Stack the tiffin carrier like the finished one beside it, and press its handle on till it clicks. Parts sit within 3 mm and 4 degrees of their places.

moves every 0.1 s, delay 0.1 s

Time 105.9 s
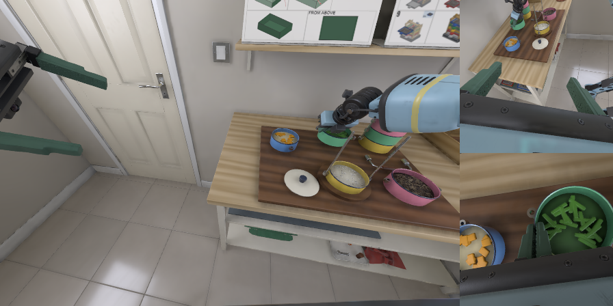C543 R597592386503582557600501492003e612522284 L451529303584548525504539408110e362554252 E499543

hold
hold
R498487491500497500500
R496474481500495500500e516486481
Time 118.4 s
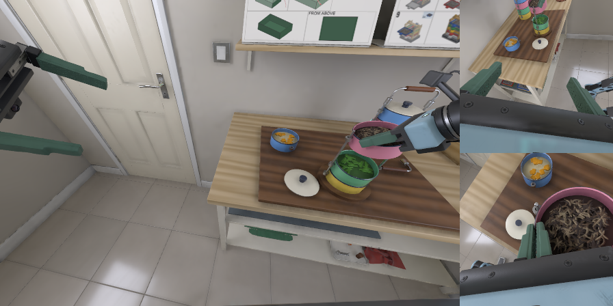C543 R586564327468577555585498552004e645535235 L451529303584548525504539408110e362555252 E499543

R500502501
R500501500
R501499500500500502500
R501497500501500503500
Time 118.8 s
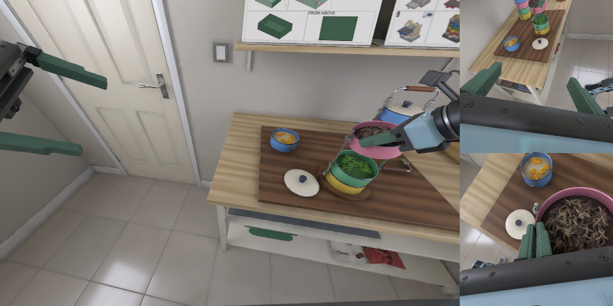C543 R585564327469577555586498552004e645535234 L451529303584548525504539408110e362555252 E499543

R501495500503500503500
R500492500505499504500
R500490500506499504500
R499488500506499503500
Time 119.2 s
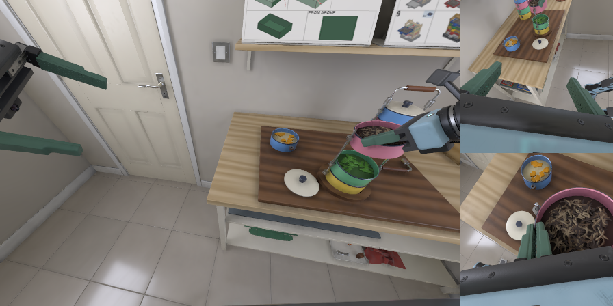C543 R586562327465574558586499552004e645538232 L450528303584548525504539408110e362554251 E499543

R498486499506499503500
R498486499507499503500
R499487499
R500488499504500502500
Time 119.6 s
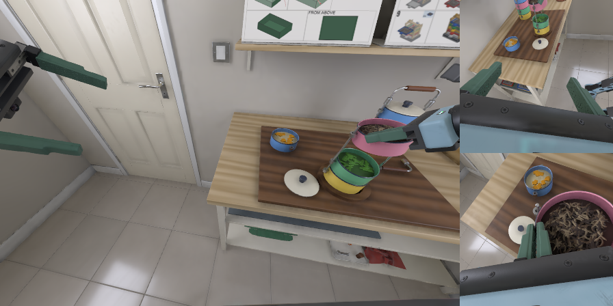C543 R586558327462568562585499552004e646541230 L451529303584548525504539408110e362554252 E499543

R501489500503500502500
R501488499503500502500
hold
R500495499
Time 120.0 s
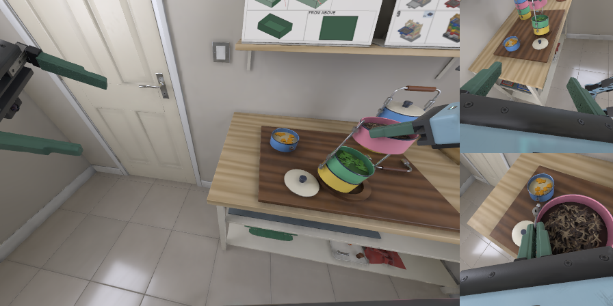C543 R586554327460566564585501552004e646542229 L451529303584548525504539408110e362554252 E499543

hold
hold
R500498499502500499500
R500498499502500498500
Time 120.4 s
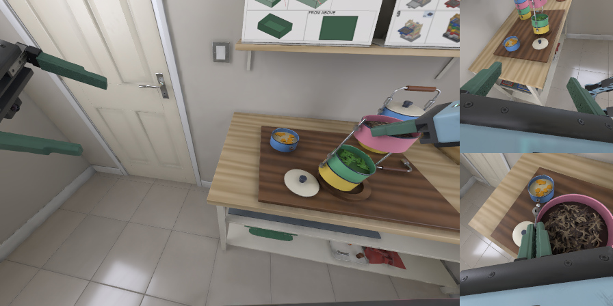C543 R586554327460566564585500552004e646542229 L451529303584548525504539408110e362554252 E499543

R499499499502500497500
R499499500501500496500
R499500500501500495500
R499500499502500494500
